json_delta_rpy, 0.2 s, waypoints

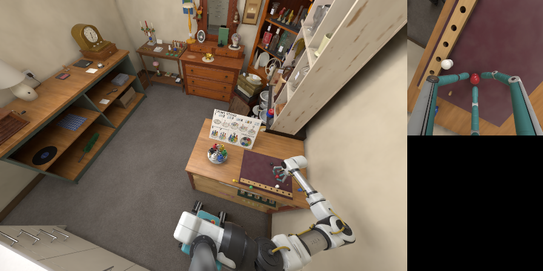R 573 -420 847, 0 0 -100, 99 10 0, 35, tips 0 -24 199, 20 12 199, -21 12 200. Base. Camera 46 15 1957, 51 21 -84, 37 -93 -1

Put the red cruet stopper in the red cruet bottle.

{"arm": {"position": {"x": 0.4, "y": 1.0, "z": -15.7}, "rotation": {"roll": 0.4, "pitch": 0.1, "yaw": 0.0}, "thumb": {"thumb_x": 0.0, "thumb_y": -0.1, "thumb_z": 0.3}, "index": {"index_x": -0.3, "index_y": 0.2, "index_z": -0.1}, "middle": {"middle_x": 0.0, "middle_y": 0.2, "middle_z": 0.1}}, "base": {"forward": -0.1, "left": -0.1, "turn_left": 0.0}}
